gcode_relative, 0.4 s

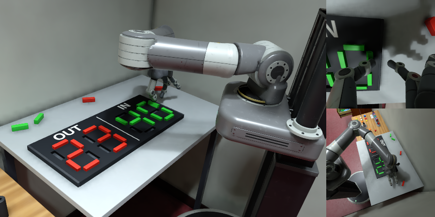R 452 -265 855, -2 -6 -100, -34 -94 7, 31, tips 0 -25 174, 30 123 159, 0 29 178, -30 124 157. Camera 154 883 1439, 20 -86 -48, -95 -28 11

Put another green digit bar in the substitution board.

G91 G1 X0.4 Y1.2 Z16.2 A0.1 B0.1 C-3.1 S81.6
M100 (thumb) 0.0 -21.4 -1.5
M100 (middle) 0.0 12.4 0.0
